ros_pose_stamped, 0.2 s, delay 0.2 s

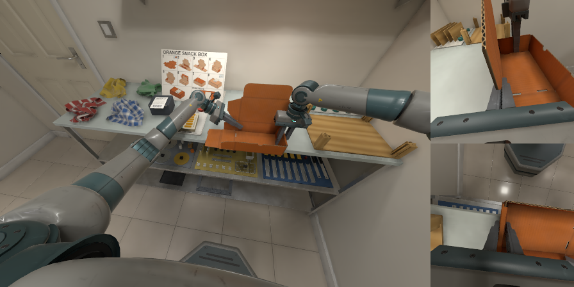R 651 -214 874, 0 1 -100, -3 100 1, 17. L 721 -15 889, 2 -85 -52, -100 -2 1, 2. Base. Head 10 48. Camera 134 13 1392, 66 12 -75, 17 -98 0
right_pose: {position: {x: 0.6512, y: -0.2140, z: 0.8741}, orientation: {x: 0.013, y: -1.000, z: -0.007, w: 0.002}}
right_gripper: {position: 0.0171}
left_pose: {position: {x: 0.7213, y: -0.0149, z: 0.8890}, orientation: {x: 0.626, y: -0.607, z: 0.348, w: 0.345}}
left_gripper: {position: 0.0024}
base: {forward: 0.0000, left: 0.0000, turn_left: 0.000}
head: {pan: 0.176, tilt: 0.837}

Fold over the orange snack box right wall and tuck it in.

right_pose: {position: {x: 0.6509, y: -0.2164, z: 0.8746}, orientation: {x: 0.009, y: -1.000, z: 0.000, w: 0.003}}
right_gripper: {position: 0.0040}
left_pose: {position: {x: 0.7222, y: -0.0116, z: 0.8878}, orientation: {x: 0.625, y: -0.612, z: 0.345, w: 0.341}}
left_gripper: {position: 0.0004}
base: {forward: -0.0001, left: 0.0000, turn_left: 0.000}
head: {pan: 0.178, tilt: 0.837}
